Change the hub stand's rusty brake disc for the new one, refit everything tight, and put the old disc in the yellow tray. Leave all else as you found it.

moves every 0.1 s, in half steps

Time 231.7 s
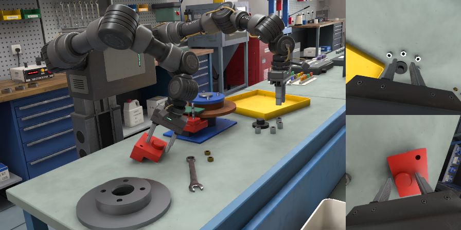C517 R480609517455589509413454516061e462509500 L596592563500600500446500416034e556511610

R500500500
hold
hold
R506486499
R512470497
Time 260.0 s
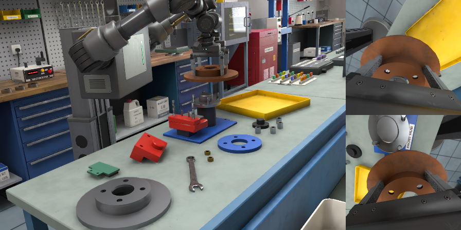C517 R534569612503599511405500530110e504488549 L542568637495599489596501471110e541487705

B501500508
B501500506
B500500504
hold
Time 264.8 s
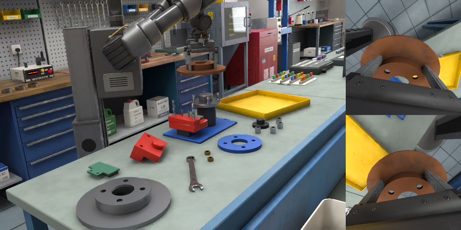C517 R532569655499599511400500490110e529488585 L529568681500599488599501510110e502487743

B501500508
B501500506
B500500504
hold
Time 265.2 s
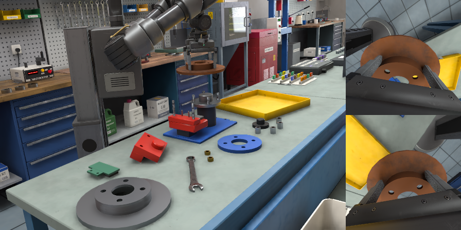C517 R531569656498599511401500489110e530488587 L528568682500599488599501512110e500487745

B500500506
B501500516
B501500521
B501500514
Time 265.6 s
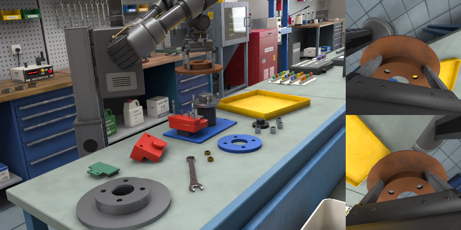C517 R530569661498599511401500484110e531488591 L526568686501599488599501516110e495487747

hold
hold
hold
B500500500
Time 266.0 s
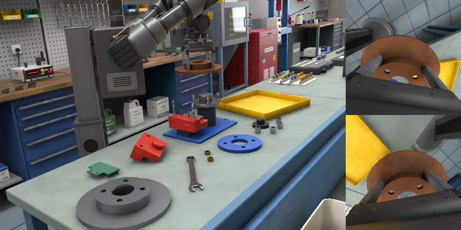C517 R530569661498599511401500484110e532488592 L526568686501599488599501516110e494487748

hold
hold
hold
hold
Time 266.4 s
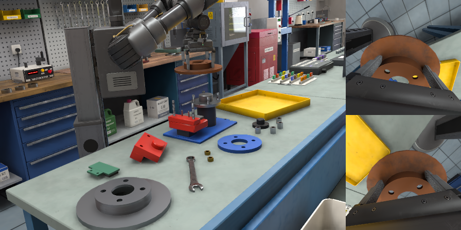C517 R530569661498599511401500484110e532488592 L525568687501599488599501517110e494487748

hold
hold
hold
hold
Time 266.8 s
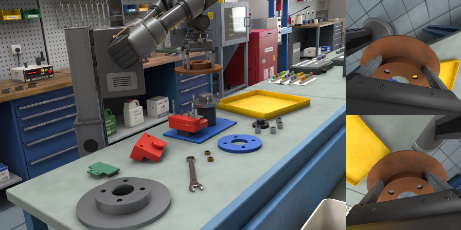C517 R530569661498599511401500484110e532488592 L526568687501599488599501517110e494487748

R498482522 L509486469
R508486516 L517488462
R521492509 L532494456
R533496506 L544500450
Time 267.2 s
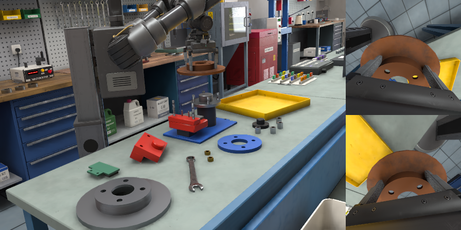C517 R534570659498599511401500484110e533489590 L530570685501599488599501517110e497488746

R542500502 L551502448
R542500502 L552504447
R542500502 L552502447
R540500501 L550502445
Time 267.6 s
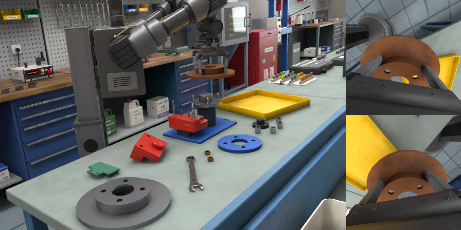C517 R545575654498599511401499484110e536492586 L541575680500599488599502517110e505491739

R541500499 L552502444
R541500499 L553502445
R542500502 L552502447
R542500502 L552502447e524510466
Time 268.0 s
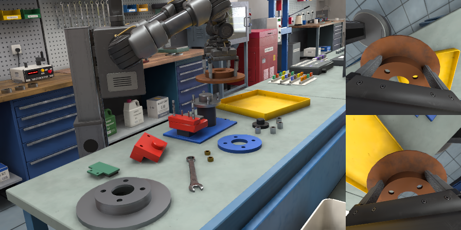C517 R556579649498599511401499484110e539496583 L552579674500599488599502516110e512494730

R542500502 L552500447
R542498502 L552500447
R540500501 L550500445
R540500501 L550500445
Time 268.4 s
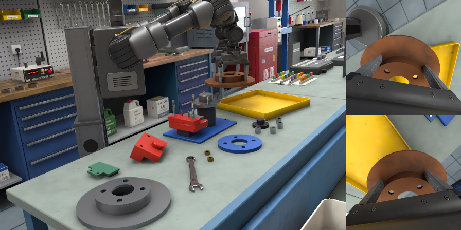C517 R567584644498599512401500484110e541499581 L563584669500599488599502516110e518497721

R542500502 L553500445
R540500504e505510494 L552500444
R540500504 L550500445
R539498502 L550498445
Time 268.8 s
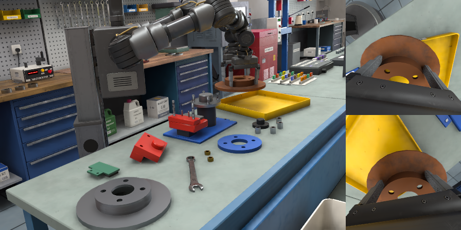C517 R579589638498599512401499484110e543503581 L574589664500599488599502516110e523502710

R540498504 L552498444
R540500504 L552500444
R540500504 L550502445
R536502506 L548502446
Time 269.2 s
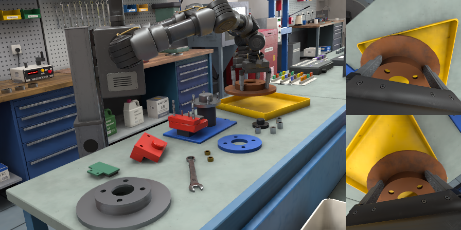C517 R590593633498599512401500485110e544508583 L585593659500599487599502516110e528508696

R531510509 L542510449
R524520511 L535520452
R511530519 L523532457
R499534524 L510536465
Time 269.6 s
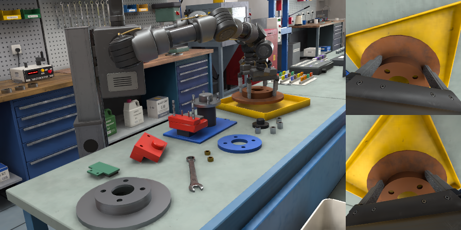C517 R596603630498599512401500485110e545516586 L592603655500599487599502516110e530517684

R492530529 L503534470
R488524531 L499526472
R487512530 L498514470
R488502529 L499504469
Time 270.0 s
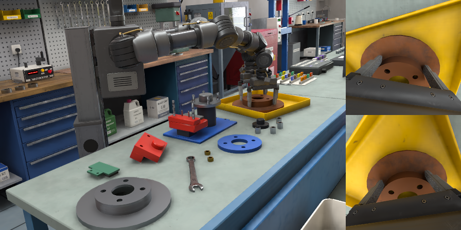C517 R596611630498599512401500485110e546523586 L592611656501599488599501516110e531525683

R488496529 L501496470
R488500529 L499500469
R489500527 L499500472
R490500523 L500500474
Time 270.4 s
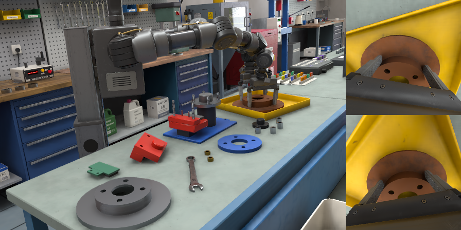C517 R596611630498599513401500485110e546524587 L592611656501599487599501516110e531526683

R492500517 L499500482
R493500509 L497500490
R493500502 L495500496
R494500495 L495500503
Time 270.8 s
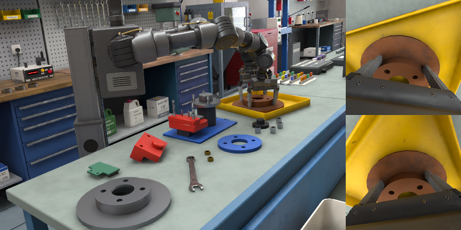C517 R596612630498599516401501485110e546524584 L592612656502599484599500516110e531525686

R495500491 L495500506
R496498492 L495498506
L499498504
hold
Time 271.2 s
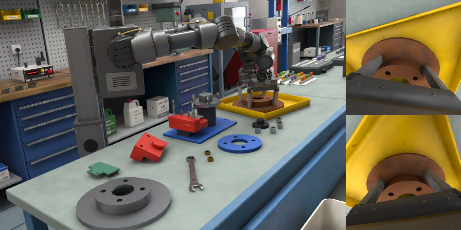C517 R596612628498599517401501484110e547524581 L591612657502598483599500516110e531525689

hold
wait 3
L499496502
R498496499
hold
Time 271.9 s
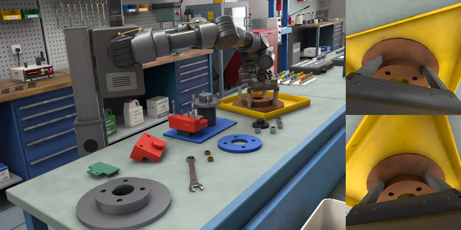C517 R596612628498599517401500484110e547524581 L591611657502598483599500516110e531525689

hold
hold
R499484502 L498484499
R499466502 L498466499
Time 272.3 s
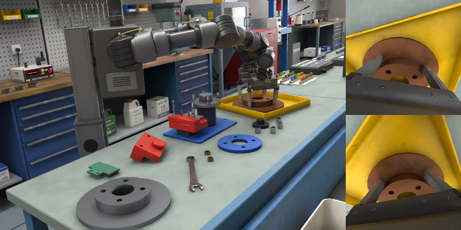C517 R596609628498599517401500484109e547523581 L591609657502598483599500516110e531524689

R499436502 L499438502e493450505
R497414500 L499414502
R498398503e485430503 L498398503
R498396506 L496396505
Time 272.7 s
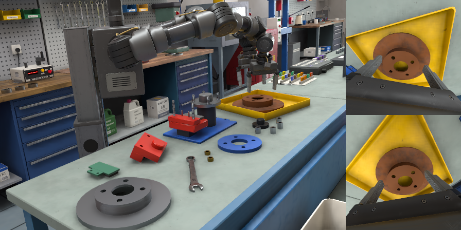C517 R596591629498599517401501484109e545511581 L591591658503598483599500516110e529512690

R498400506 L497400508
R498410509 L498408509
R497432508 L498432506
R499456504 L498456503
